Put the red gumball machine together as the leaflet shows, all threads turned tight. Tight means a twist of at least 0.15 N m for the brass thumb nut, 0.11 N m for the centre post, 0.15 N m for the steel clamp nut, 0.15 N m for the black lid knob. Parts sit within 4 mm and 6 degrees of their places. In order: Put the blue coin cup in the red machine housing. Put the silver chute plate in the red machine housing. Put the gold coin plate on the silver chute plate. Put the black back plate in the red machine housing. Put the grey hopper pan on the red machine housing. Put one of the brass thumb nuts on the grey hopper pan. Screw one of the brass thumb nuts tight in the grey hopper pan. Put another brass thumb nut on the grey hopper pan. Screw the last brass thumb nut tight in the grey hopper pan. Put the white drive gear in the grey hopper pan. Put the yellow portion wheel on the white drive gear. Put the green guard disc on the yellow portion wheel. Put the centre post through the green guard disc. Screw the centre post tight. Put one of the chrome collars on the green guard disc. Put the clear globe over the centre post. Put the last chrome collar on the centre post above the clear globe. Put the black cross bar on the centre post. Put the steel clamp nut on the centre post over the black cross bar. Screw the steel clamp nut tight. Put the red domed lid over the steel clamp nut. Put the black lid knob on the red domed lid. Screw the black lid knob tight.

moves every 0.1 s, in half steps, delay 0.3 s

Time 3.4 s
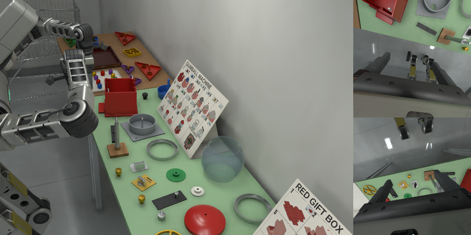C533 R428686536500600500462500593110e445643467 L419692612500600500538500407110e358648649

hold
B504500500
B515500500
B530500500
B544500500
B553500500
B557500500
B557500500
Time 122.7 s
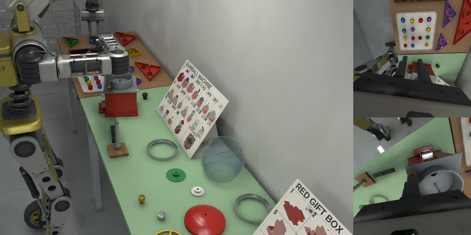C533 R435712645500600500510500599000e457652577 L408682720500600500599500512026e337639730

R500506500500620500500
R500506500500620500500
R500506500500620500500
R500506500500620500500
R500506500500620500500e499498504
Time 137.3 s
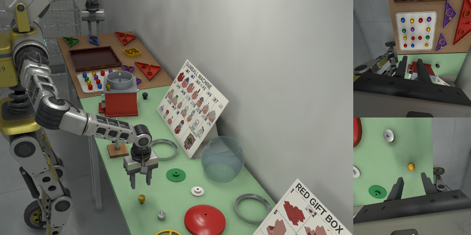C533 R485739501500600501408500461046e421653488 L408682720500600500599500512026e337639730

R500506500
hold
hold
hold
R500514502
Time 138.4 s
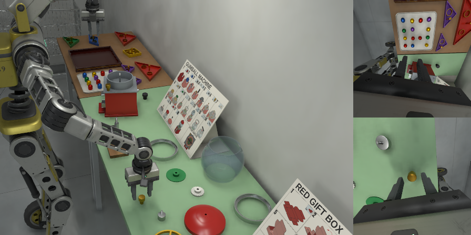C533 R486750500499600500407499463046e425657490 L408682720500600500599500512026e338639730

hold
hold
R500500498500500498460
R500500498500500500460
R500500500498500500471
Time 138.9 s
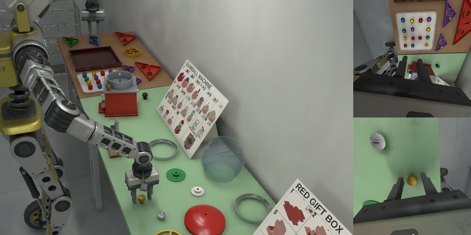C533 R486752500499600500407500464046e426658491 L408682720500600500599500512026e338639730

hold
R500500502500500500500
R500500500
hold
hold
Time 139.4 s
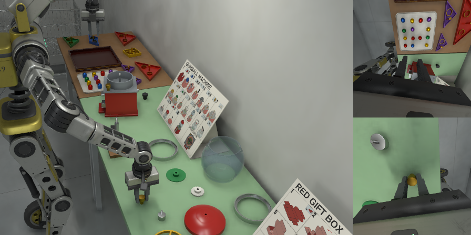C533 R486752500500600500407500463023e426658491 L408682720500600500599500512026e338639730

R499480504500498500500
R498462513500494500500
R492460540500480500500
R484466573500466500500
R479468592500458500500
R479468598502454502500
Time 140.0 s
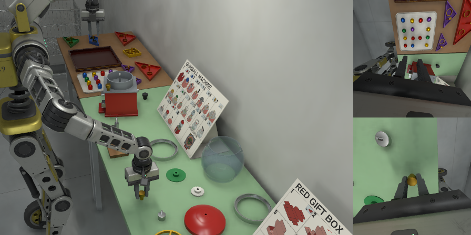C533 R485746504500600500410500457023e424656489 L408682720500600500599500512026e338639730

R479468600502454502500
R479468600500454500500
R477468602500454500500
R477468600500452500500
R479468600500452502500
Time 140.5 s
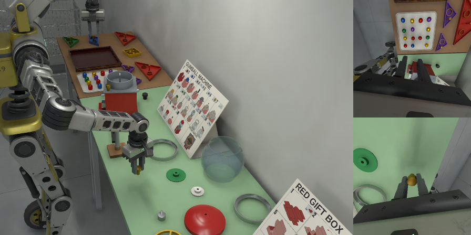C533 R479737531500600500436500423023e426655490 L408682720500600500599500512026e338639730

R479468600500454502500e543506532
R477468600502454500500e547504540
R479468600502454500500e550504547
R479468600500454500500e554506557
R477468600500454500500e553506561
